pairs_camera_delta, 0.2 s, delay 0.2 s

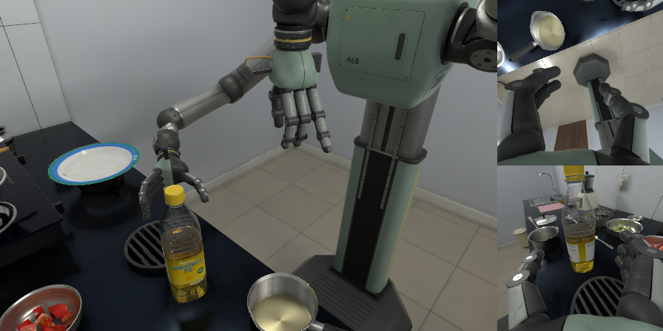R -172 85 757, 27 63 -73, -96 15 -23, 118, tips 0 -69 145, 23 67 147, 0 67 147, -23 67 147. L 73 -69 603, 2 84 54, -35 -50 79, 60, tips 0 40 145, 23 -38 146, 0 -38 146, -23 -98 134. Camera 625, -1 -86 -51

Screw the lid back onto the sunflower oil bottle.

R: position x=-5 y=-19 z=+6 rotation rx=-0.2 ry=-0.1 rz=-0.1 grip=-1 thumb thumb_x=+0 thumb_y=+0 thumb_z=+0 index index_x=+0 index_y=+0 index_z=+0 middle middle_x=+0 middle_y=+0 middle_z=+0 ring ring_x=+0 ring_y=+0 ring_z=+0 | L: position x=+0 y=+0 z=+0 grip=+1 thumb thumb_x=+0 thumb_y=+0 thumb_z=+0 index index_x=+0 index_y=-1 index_z=+0 middle middle_x=+0 middle_y=-1 middle_z=+0 ring ring_x=+0 ring_y=-4 ring_z=-4
